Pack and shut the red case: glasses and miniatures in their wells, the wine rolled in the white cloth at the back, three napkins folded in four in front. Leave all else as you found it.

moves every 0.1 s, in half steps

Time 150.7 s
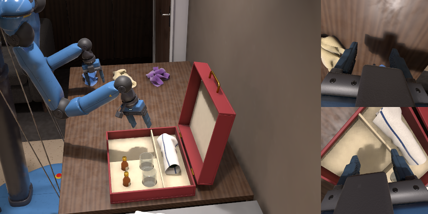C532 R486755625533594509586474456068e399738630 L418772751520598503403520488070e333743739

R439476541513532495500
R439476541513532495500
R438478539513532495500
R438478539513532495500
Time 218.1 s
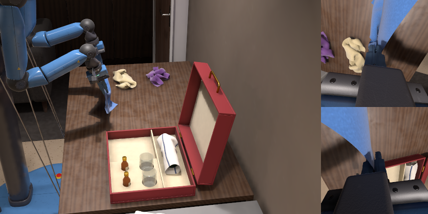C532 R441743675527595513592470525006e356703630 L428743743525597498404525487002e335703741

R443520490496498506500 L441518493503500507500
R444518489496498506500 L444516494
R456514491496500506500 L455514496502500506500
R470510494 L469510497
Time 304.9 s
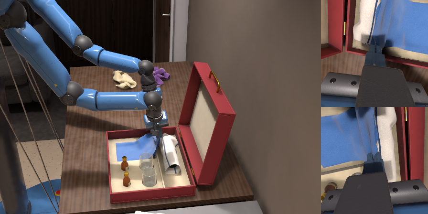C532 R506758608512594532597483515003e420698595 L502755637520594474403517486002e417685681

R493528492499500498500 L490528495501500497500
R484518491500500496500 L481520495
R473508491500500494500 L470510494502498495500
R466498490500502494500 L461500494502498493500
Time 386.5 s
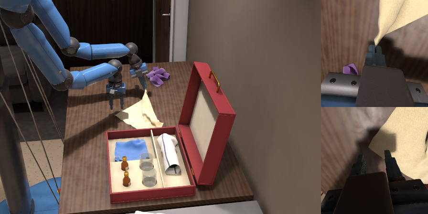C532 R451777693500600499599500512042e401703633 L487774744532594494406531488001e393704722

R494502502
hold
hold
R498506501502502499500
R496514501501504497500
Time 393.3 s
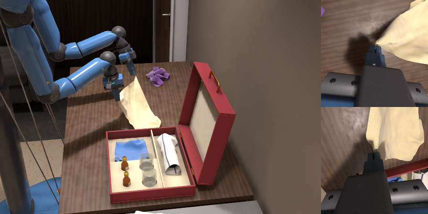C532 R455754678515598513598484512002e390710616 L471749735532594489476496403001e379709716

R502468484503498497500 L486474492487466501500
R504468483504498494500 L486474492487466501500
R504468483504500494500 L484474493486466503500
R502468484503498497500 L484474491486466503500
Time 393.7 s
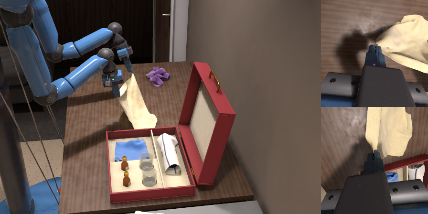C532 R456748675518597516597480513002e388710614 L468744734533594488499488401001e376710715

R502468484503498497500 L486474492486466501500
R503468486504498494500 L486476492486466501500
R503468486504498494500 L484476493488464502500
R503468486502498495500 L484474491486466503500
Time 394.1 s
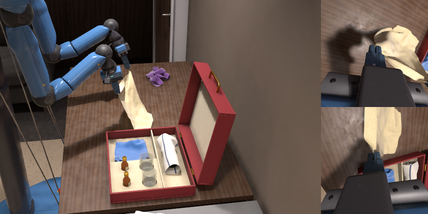C532 R457740671521596519596476514002e387711612 L464737732536593488529477407001e373710714

R503470486502498495500 L486474491484466504500
R503474486503500497500 L486476491484468504500
R504474488505500496500 L487476490482468503500
R504472488504498494500 L487476490482468503500
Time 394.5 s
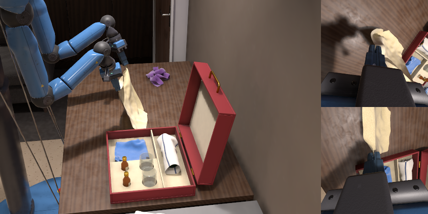C532 R457734669524595522595473514002e386711610 L462732730537592485549467419001e371711714

R503472486504498494500 L486476491482468505500
R504474488504498494500 L486476491482466505500
R502474489 L486476491482466505500
R502472489503500497500 L487474490482468505500
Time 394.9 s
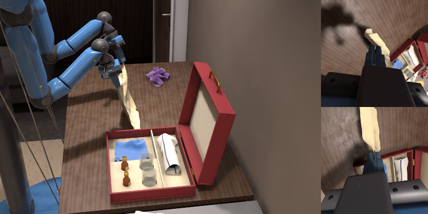C532 R458729666527593524594469514002e385711609 L459727728538591483568460439001e370711713

R504472488504498494500 L487474490482468505500
R504474488504498494500 L487476490484468504500
R503474486504500494500 L486476491484468504500
R503474486502500495500 L486476491482468503500
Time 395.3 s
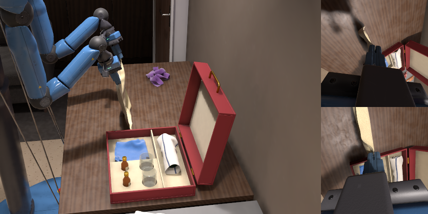C532 R459722663531591528592464514002e385711608 L455721725540590481583456467001e369711713

R502472489503498497500 L486476491482468503500
R502472489505498496500 L486476491482468505500
R504474488504498494500 L487474490482466505500
R504474488504498494500 L487474490482466505500
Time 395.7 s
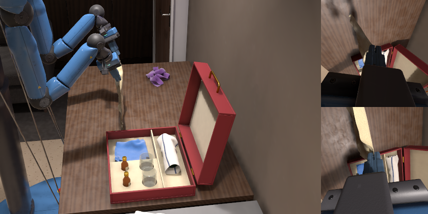C532 R460716660534589531591460514002e385711608 L452716723543588479589456495001e367711713

R504474488 L487476490484470504500
R503478490503500497500 L491482493488476502500
R502486493 L494488496490482502500
R500492496501500497500 L495494498
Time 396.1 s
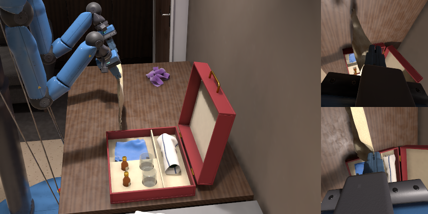C532 R460712658536587533590458514002e385711608 L451712722544587479590457513001e366711712

hold
L500500500
hold
hold
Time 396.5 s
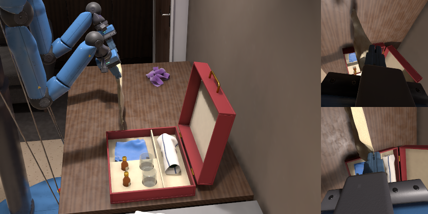C532 R460712658536587533590458513002e385711608 L450712722544587478590458514001e366711712

hold
hold
hold
hold
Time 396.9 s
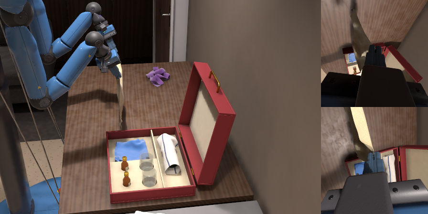C532 R460712658536587533590458513002e385711608 L450712722544587478590458514001e366711712

hold
hold
hold
hold
hold
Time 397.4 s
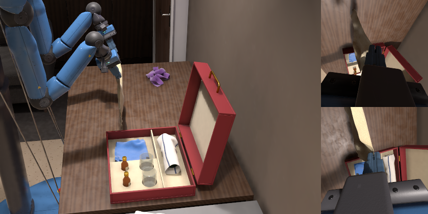C532 R460712658536587533590458513002e385711608 L450712722544587478590458514001e366711712

hold
hold
R494500500 L493500503
R485500499 L485500506498500501500
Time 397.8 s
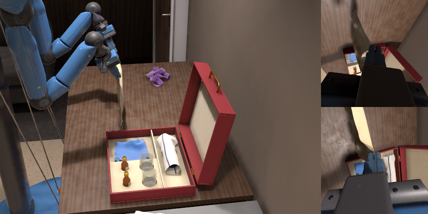C532 R459712658536587533590458513002e385711608 L449712722544587478590458514001e366711712

R478500500503498501500 L478498509
R474498499 L472498511497500499500
R472498500503498501500 L470500512497502499500
R472500500503498501500 L471500509497502499500
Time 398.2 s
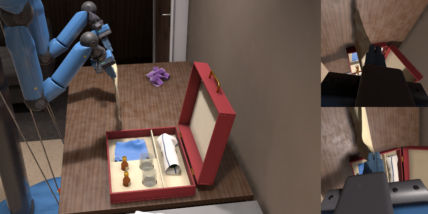C532 R454712658535587535590458514002e381711606 L444712724545586476590458514001e362711711

R478500500 L478500509498500501500
R487500499502500499500 L485500506498500501500
hold
R498500501
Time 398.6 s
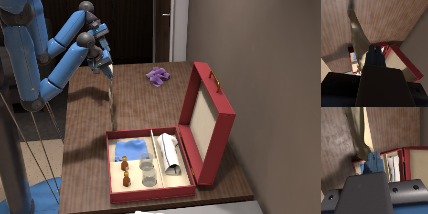C532 R451712658535586536590458513002e378711604 L441712725545586475590458514001e360711710

hold
hold
hold
L498498501
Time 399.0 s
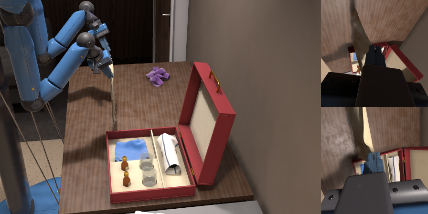C532 R451712658535586536590458514002e378711604 L441712725544586475590458514001e360711710

hold
hold
hold
hold
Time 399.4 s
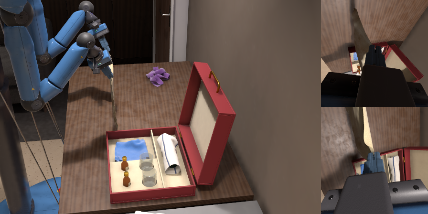C532 R451712658535586536590458514002e378711604 L441712726544586475590458514001e360711710

L500500500
hold
hold
hold
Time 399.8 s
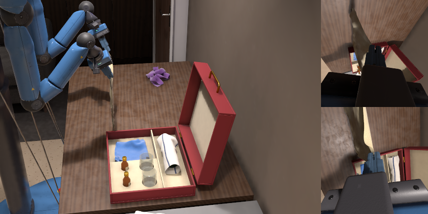C532 R451712658535586536590458514002e378711604 L441712726544586475590458514001e360711710

hold
hold
hold
hold
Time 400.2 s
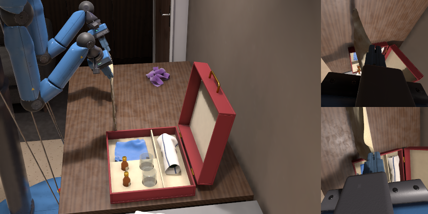C532 R451712658535586536590458514002e378711604 L441712726544586475590458514001e360711710

hold
hold
hold
hold
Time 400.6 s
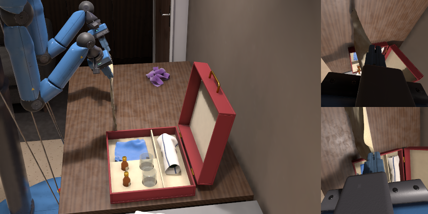C532 R451712658535586536590458514002e378711604 L441712726544586475590458514001e360711710

hold
hold
hold
hold
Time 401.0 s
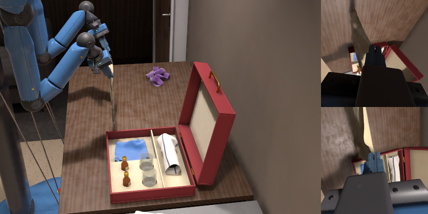C532 R451712658535586536590458514002e378711604 L441712726544586475590458514001e360711710

hold
hold
hold
hold
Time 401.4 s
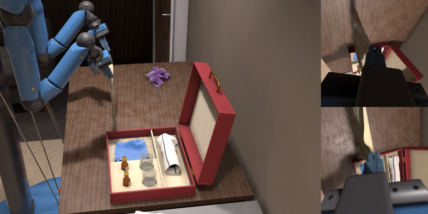C532 R451712658535586536590458514002e378711604 L441712726544586475590458514001e360711710

hold
hold
R501510504507496502500 L501510504
R503524507514492503500 L502520510501500502500
